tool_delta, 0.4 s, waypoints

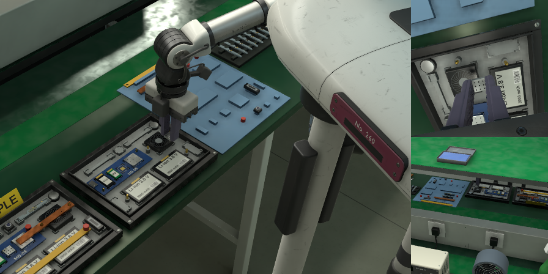R -6 982 1106, 0 100 1, 78 0 -63, 17. Base. Camera 1040, 5 67 74, 100 -7 0

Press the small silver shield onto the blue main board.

R407480506501499500483 B500500500
